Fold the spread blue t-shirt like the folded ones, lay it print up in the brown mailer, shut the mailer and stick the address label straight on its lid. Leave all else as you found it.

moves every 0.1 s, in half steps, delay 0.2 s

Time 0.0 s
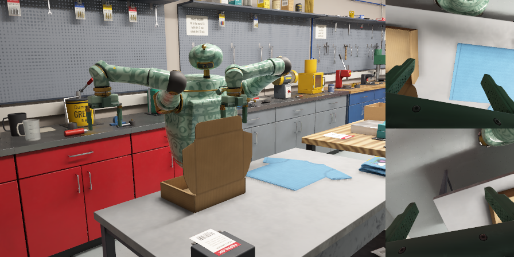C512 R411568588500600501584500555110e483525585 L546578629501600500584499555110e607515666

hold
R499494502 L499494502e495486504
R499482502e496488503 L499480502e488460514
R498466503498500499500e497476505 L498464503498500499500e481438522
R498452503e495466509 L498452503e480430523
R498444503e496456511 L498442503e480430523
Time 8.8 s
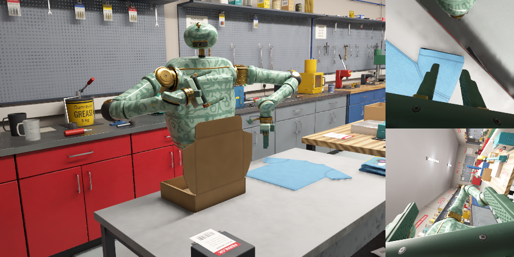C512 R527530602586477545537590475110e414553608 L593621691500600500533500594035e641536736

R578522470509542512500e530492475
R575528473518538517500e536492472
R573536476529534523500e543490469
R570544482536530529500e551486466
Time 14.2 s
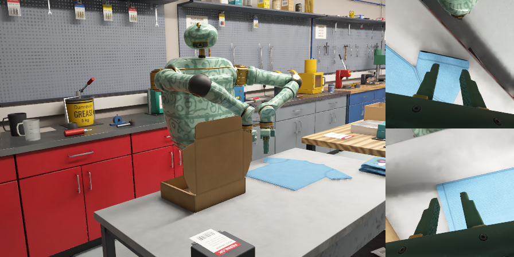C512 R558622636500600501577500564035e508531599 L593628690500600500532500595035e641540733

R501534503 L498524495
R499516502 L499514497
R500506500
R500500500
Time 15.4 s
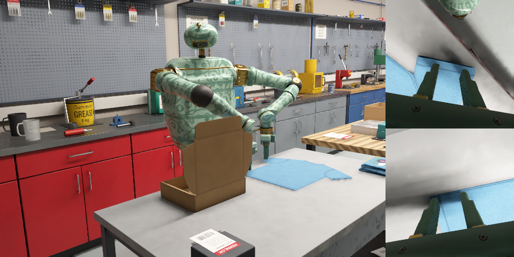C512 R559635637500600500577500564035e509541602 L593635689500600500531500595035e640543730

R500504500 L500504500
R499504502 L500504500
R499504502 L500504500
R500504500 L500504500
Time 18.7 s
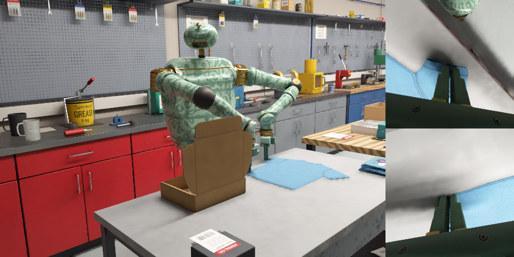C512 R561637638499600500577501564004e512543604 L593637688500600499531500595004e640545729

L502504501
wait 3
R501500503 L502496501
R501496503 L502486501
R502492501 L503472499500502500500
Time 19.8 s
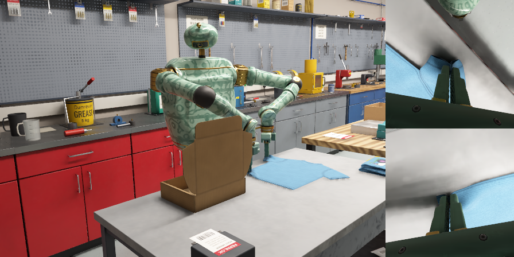C512 R562635639500600501577500564004e512542604 L594631688499600500533500594004e641542731

R506484494503500504500 L515460481503514504500
R507486492503500504500 L519462478503516504500
R508486490503500502500 L520466477502516505500
R509488489505500503500 L522468473503516506500
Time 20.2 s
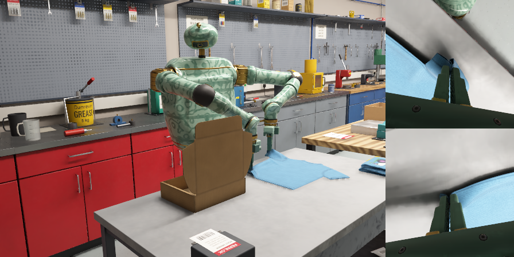C512 R563631637498600503577500564004e511540603 L597621683497600502543500590004e642535732

R509490489504500505500 L524472472504518505500
R510490490504500505500 L526476469504520505500
R511490488504500505500 L526478469503520506500
R510492487504500505500 L526482469503520506500
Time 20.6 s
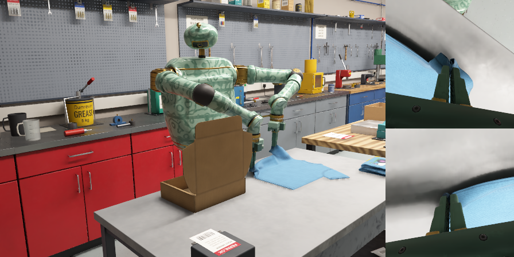C512 R565629635496600506577499564004e511539603 L602615678493600504553500585004e642532731

R510494490505500503500 L527484467504522505500e500484470
R511496488505500503500 L528488465506524506500
R510498487504500505500 L528492465506522506500
R510498487504500505500 L528496465506522506500
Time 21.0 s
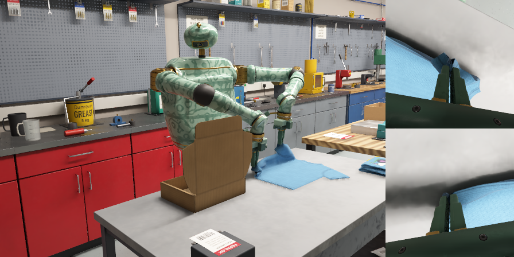C512 R568627632493599510577499564004e512540604 L609611670489599510567500574004e642528725

R512498486504500505500 L530498466504522505500
R512500486504500505500 L528502465504522505500
R511502488 L528506465507522504500
R511502488503500502500 L528508465507524504500
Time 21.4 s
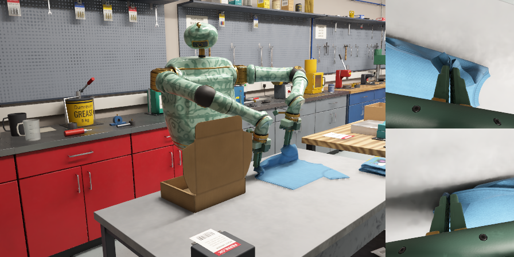C512 R570627629489598514577500564004e513541605 L614611663488598515577500564004e641528719

R512502486505500503500 L527510467505522503500
R511504488504500505500 L526514469505520503500
R510506490504500505500 L528518470505520503500
R509508489504500505500 L525524471505520503500
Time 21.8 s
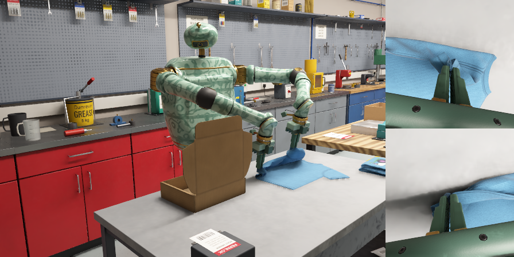C512 R573628626486598517577499564004e515544608 L621614655488596523588500548004e639531707

R509508489 L523528471503520502500
R509510489503500502500 L522530473504518500500
R508512493503500502500 L520532477504514500500
R508512493503500504500 L517538482504512500500
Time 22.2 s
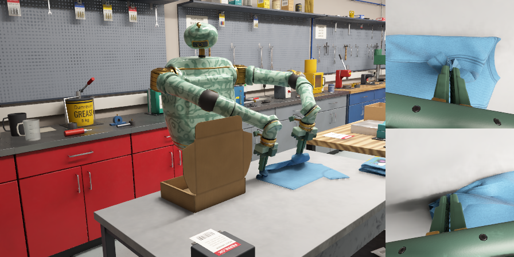C512 R574630624484597520577499564004e517547610 L626619649489595528593500536004e636535700

R506512494 L513542484503512499500
R502512497 L511540488501510498500
R500512496500500500500 L508538490500506500500
R501512498 L505532496500504500500
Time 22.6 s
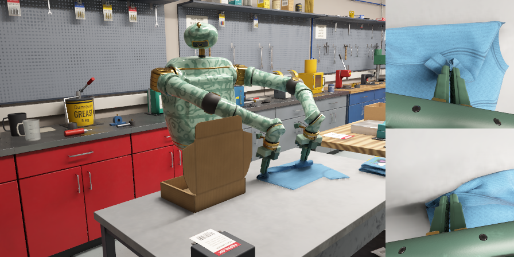C512 R576632622482596522577500564004e520550615 L629627645491594532596500528004e631541692

R502508501 L501524498
R500504500500500500500 L500512500
hold
hold
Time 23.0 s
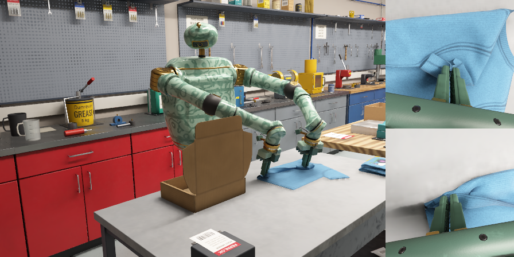C512 R576634622482596523577499564004e521552617 L630634644492594533597500525004e627547689

hold
R500496500 L499490502
R497490501 L499478502
R496486503498500499500 L495468504498496499500
R495482504 L493462508498494499500
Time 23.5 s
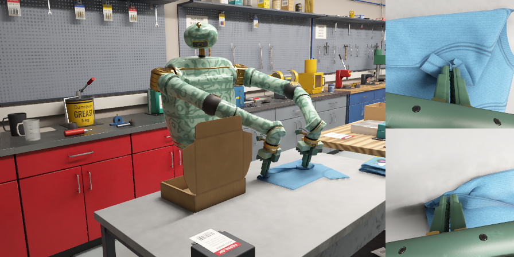C512 R576634622482596523577499564004e520552616 L630632644492594533597500525004e628545690

R493480508498500499500 L490458513497492498500
R492480510497500498500 L486456517496490500500
R490480510496500495500 L479458521494488499500e524462536
R488482514496500495500 L477462524494484499500
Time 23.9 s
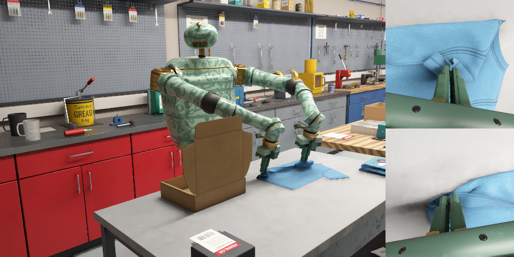C512 R575631623482596521577500564004e519549613 L629625646492595531596499529004e632541694

R487484516496500495500 L476466528494482499500
R484488516496500495500e493476480 L475470529492482498500
R483490518496500495500e492476482 L474474531493480496500
R483494518494500494500 L473478533493480496500
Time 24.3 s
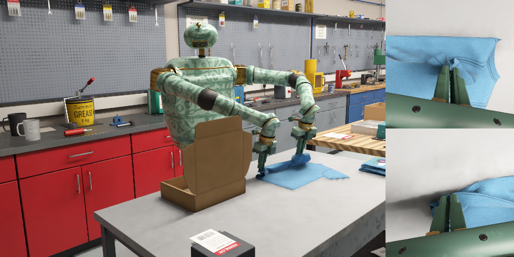C512 R573627626486598517577499564004e515543607 L624617651490597524591500541004e638532705

R483496518494500494500 L470482534493478496500
R482496520493500496500 L469486535491478495500
R482498520493500496500 L469492535491478495500
R482502520494500494500 L469498535492478493500
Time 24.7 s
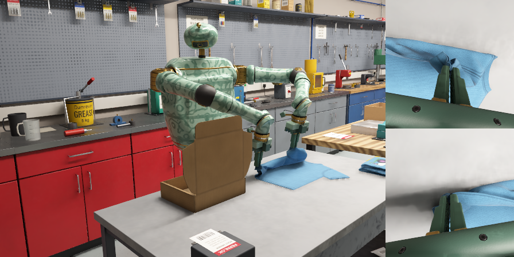C512 R570626629490599513577499564004e513540604 L619613658490598517585499553004e640530712

R482506520494500494500 L469500535492478493500
R482508520494500494500 L469502535492478493500
R482512520494500494500 L471508536492478493500
R482514520494500494500 L471514536495478493500
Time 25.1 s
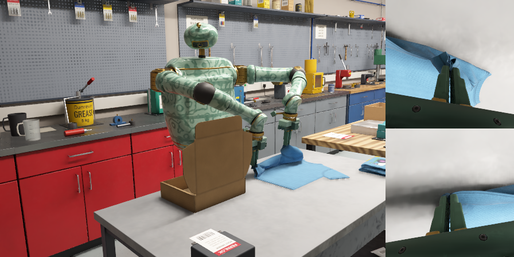C512 R566627634494600508577500564004e512538603 L611612666493599508574500567004e642529724

R483518518494500494500 L471520532495480493500
R484524516494500494500 L473524528494482494500
R488528514496500495500 L479530525496484495500
R491528511 L485532519497488496500
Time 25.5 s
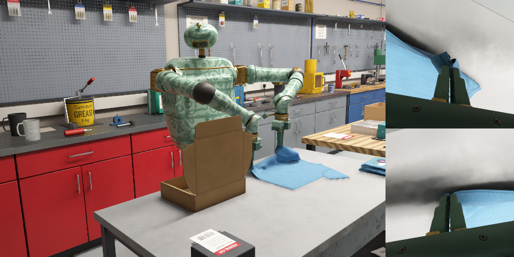C512 R563630638498600503577499564004e511539603 L605615673498600502562500578004e642531728

R496524507498500499500 L490530510497492496500
R496520503498500499506 L494524506
R496512500 L498512503500498500500
R495504497498500499507
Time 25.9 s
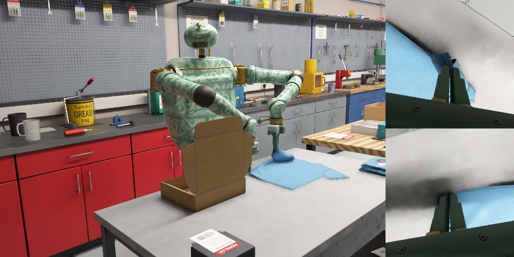C512 R561635640500600501577499564004e512541604 L602621677500600500556500583004e642534728

R494504494
R492502493500500500506
R492502493
R494504494500500500506
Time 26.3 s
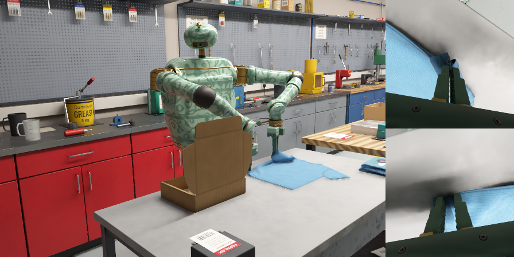C512 R560637639501600500577500564022e511542603 L602623677500600500555500583004e642535728

R494504494
R492502493500500500507
R492504493
R494504494
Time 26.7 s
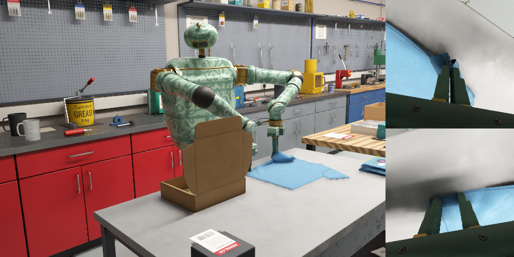C512 R559637639501600500577500564027e511542603 L602623677500600500555500583004e642535728

R495502497
hold
hold
hold
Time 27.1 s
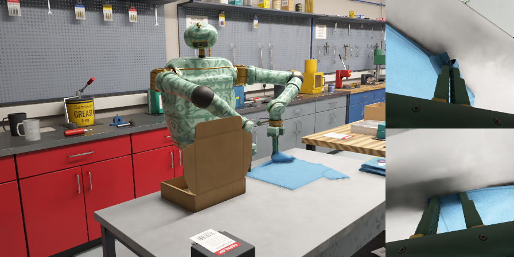C512 R558637638501600500577500564034e510542602 L602623677500600500556500583004e642535728

L494504506500496500500
L489508512500492500500
L483512518500488500500
L480516523498486499500
L476522528498482499500
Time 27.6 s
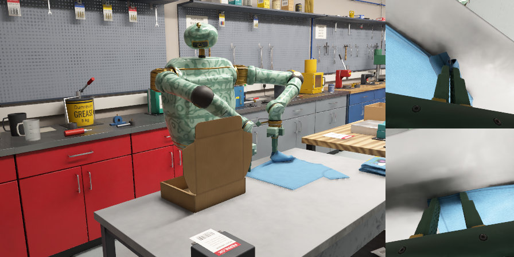C512 R558637638501600500577500564034e510542602 L601624679500600500552500585004e641536729

L476524528500480500500
L476528526500482500500
L477530524500484500500
L479530521500488500500e497518494
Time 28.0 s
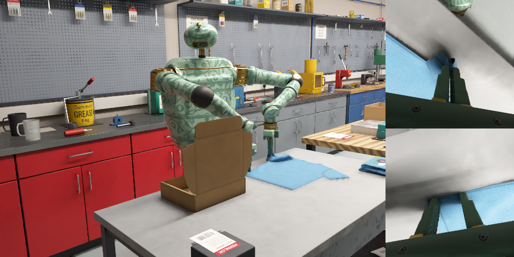C512 R558637638501600500577500564034e510542602 L596629684500600500540500591004e641540730

L483528518500490500500
L487524511500492500500
L491520509500494500507
L495512504
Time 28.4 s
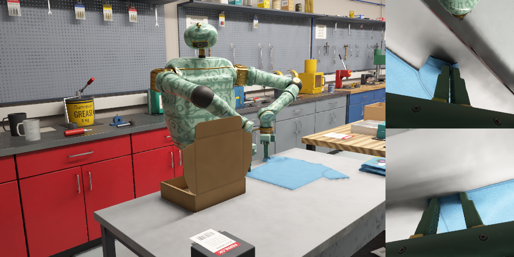C512 R558637638501600500577500564034e510542602 L593634688501600500533500594004e640543729

L499504502500498500508
Le497508505
L500504500500500500508
hold
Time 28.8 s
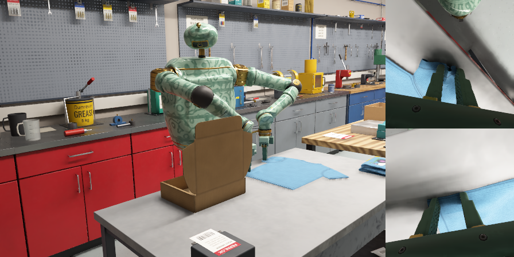C512 R558637638501600500577500564034e510542602 L591637689501600500530500595019e640545729

L500504500502500501507
hold
hold
hold
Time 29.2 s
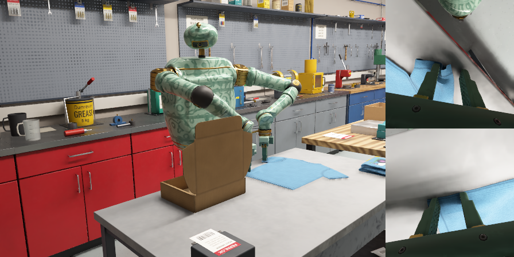C512 R558637638501600500577500564034e510542602 L591637689500600500530500595034e640546730

R499494502502494501500 L502494501500508500500
R499484502502486501500 L502486501501516498500
R501478503500478500500 L500478500501522498500
R501478503500474500500 L498476499500526500500
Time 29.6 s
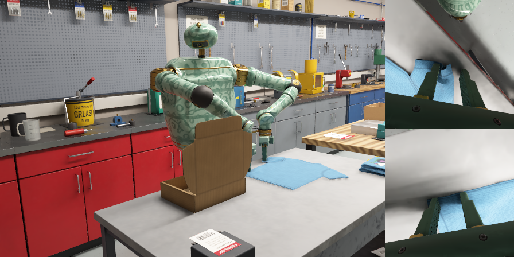C512 R558636638500600500575500567034e509541602 L592636689500600500533500594034e640545730

R500484500500470500500 L500484500500532500500
R498492499500468500500 L502492501500534500500
R498496499500468500500 L502496501500534500500
R498496499500468500500 L502496501501534498500
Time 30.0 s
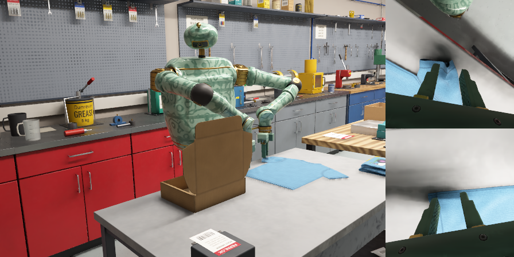C512 R558632638500600500562500578034e509539601 L592632689500600500549500587034e640543731

R498496499500468500500 L503496499501534498500
R497498496500468500500 L503496499500536500500
R497498496500468500500 L503498499502534501500
R497498496498468499500 L503498499500534500500e502490492
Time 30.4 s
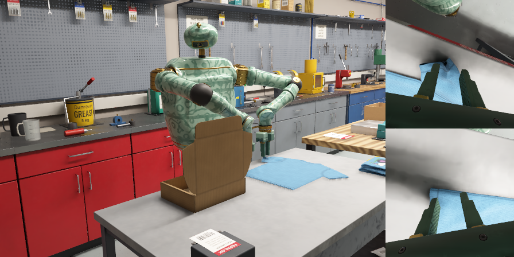C512 R558631637500600500539500592034e508539600 L592631689501600500572500569034e640542731

R497498496498468499500 L504498500500534500500
R497498496500468500500 L504498500500534500500e499500506
R497496498500468500500 L503498499501534498500
R497498498500468500497 L502498501501534498497e500506509
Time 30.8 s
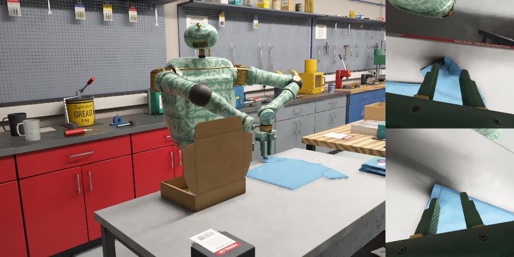C512 R558631637501600500515500599034e507539600 L593631689500600500587500548034e641540731

R497498498500468500500 L502498501500534500500
R499500497500468500500 L502498501500534500500
R498500499500466500500 L502500501500534500500
R498500499500466500500 L500502500500532500500
